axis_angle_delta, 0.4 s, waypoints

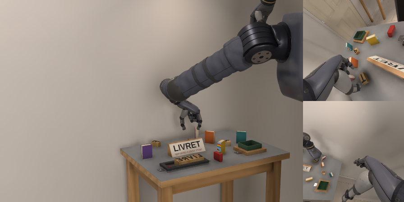R 438 58 1302, 0 0 -100, 100 0 0, 96, tips 15 -12 123, 21 106 124, 4 106 125, -13 107 122, -28 104 102. L 578 304 885, 14 -2 -99, 16 99 0, 32, tips 15 -15 124, 15 -79 125, 6 -44 74, -10 -40 66, -21 -39 59. Camera -1010 715 1340, 97 -14 -20, -15 -99 -3

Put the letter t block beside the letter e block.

right position: 0.0 0.0 0.0
left position: 0.9 -0.2 -6.0; thumb: 0.0 0.0 0.0; middle: 0.0 0.0 0.0; ring: 0.0 0.0 0.0; little: 0.1 0.0 -0.1
